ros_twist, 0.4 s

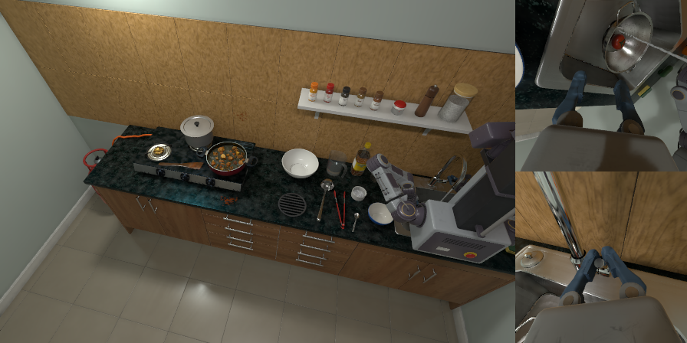R 584 -224 964, 92 32 -22, 37 -91 20, 3. L 296 58 985, 17 -46 -87, 30 -82 49, 40. Base. Camera -784 737 2336, 63 14 -77, 23 -97 1

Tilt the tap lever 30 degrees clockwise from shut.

right_twist: {linear: {x: 0.000, y: 0.000, z: 0.000}, angular: {x: 0.00, y: 0.00, z: 0.00}}
right_gripper: {position: 0.000}
left_twist: {linear: {x: 0.000, y: 0.000, z: 0.000}, angular: {x: 0.00, y: 0.00, z: 0.00}}
left_gripper: {position: 0.040}
cmd_vel: {linear: {x: 0.000, y: 0.000}, angular: {z: 0.000}}
